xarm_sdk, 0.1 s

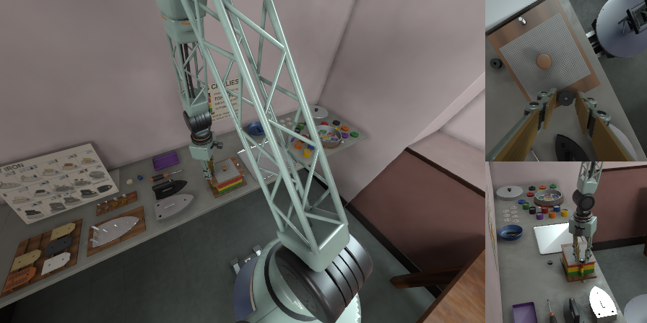R 603 80 141, 0 1 -100, -80 60 0, 40. Base. Head -28 49. Camera 49 174 838, 58 -31 -75, -47 -88 0
arm.set_servo_cartesian([603.0, 80.4, 140.8, 179.8, 0.4, -127.0])
arm.set_gripper_position(192)
base.move(0.0, 0.0, 0.0)
head.move(-27.8, 48.7)

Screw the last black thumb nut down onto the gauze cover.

arm.set_servo_cartesian([603.9, 80.0, 162.8, 179.8, -0.1, -126.5])
arm.set_gripper_position(212)
head.move(-27.6, 48.6)
